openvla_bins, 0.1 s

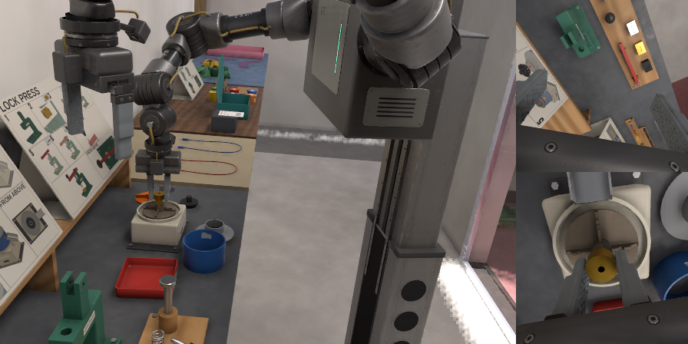R -263 62 1255, -7 92 38, 100 4 8, 29. L -214 -48 634, -7 92 39, 73 31 -60, 110. Base. Camera 685, 7 -92 -39

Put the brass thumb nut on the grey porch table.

128 128 128 131 92 113 52 128 128 128 128 128 128 255 128 128 128
